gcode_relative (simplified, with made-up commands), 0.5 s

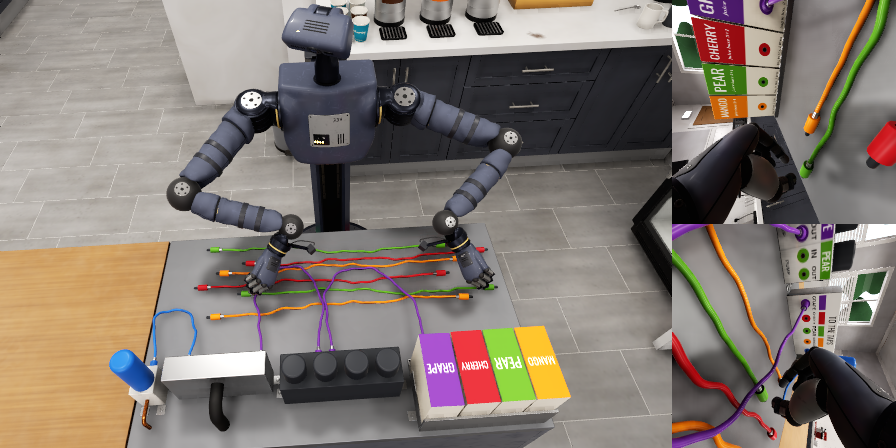R 498 -255 914, -1 -71 -71, 100 -2 0, 6, tips 15 31 124, 16 62 125, 7 43 74, -10 40 66, -21 39 60. L 518 440 913, 3 71 -71, -100 5 0, 7, tips 15 -31 124, 15 -62 126, 6 -43 74, -10 -40 66, -22 -39 59. Base. Camera 1167 -15 2052, -62 2 -79, 5 100 -2

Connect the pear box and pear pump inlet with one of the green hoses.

T1 G91 G1 X-4.7 Y0.2 Z-12.7 A11.8 B-0.1 C0.5 S6.2
T2 G91 G1 X-0.3 Y-1.4 Z-30.2 A0.0 B0.0 C0.8 S6.6
